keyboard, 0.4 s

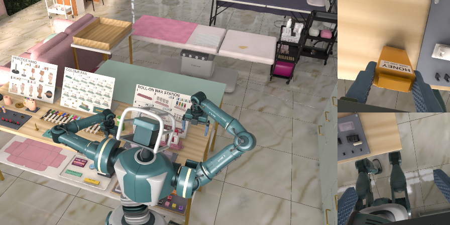R 176 1076 1173, 0 100 0, 95 0 -32, 110. L -322 1378 1393, 0 100 0, 91 0 -41, 50. Base. Camera 1466, 2 63 77, 100 -4 0

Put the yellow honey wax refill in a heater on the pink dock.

L> d2 r52 w1 x8
